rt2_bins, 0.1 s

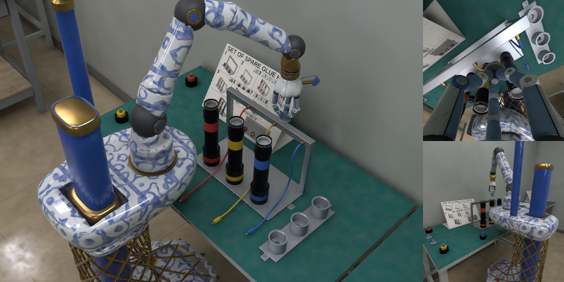R 476 -189 1067, 1 0 -100, -89 -46 -1, 7, tips 0 -9 147, 11 7 146, -10 6 147. Base. Camera -568 -990 2132, 49 55 -68, 74 -67 0

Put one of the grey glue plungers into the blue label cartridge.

0 109 126 127 128 128 131 255 128 128 128 128 128 128 128 128 128 128 128 128
